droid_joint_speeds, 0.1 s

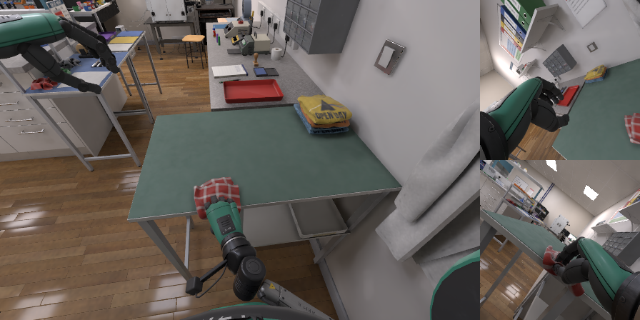R joints -10 21 -50 117 -62 -41 69, 373 27 917, 62 17 -76, 73 21 65, 0, tips 17 45 122, 21 60 126, 3 58 125, -13 52 122, -28 54 109. L joints 37 46 -1 115 86 -73 -15, 478 189 1271, 34 -40 -85, -54 66 -53, 33, tips 14 -23 124, 21 -71 125, 4 -71 125, -13 -72 122, -27 -74 109. Torso joints 365. Base. Head -8 45. Camera 92 -11 1423, 68 -10 -72, -14 -99 0

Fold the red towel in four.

[-0.08, 0.01, 0.00, 0.00, -0.25, -0.01, 0.21, 1.00, 0.000, 0.000, 0.000, 0.000, 0.000, 0.000, 0.000, 0.000, 0.000, 0.000, 0.000, 0.000, 0.000, 0.000, 0.000, 0.01, 0.00, -0.01, 0.00, 0.00, 0.00, 0.00, 0.65, 0.000, 0.000, 0.000, 0.000, 0.000, 0.000, 0.000, 0.000, 0.000, 0.000, 0.000, 0.000, 0.000, 0.000, 0.000, 0.000, 0.000, 0.000, 0.00, 0.00, 0.00]
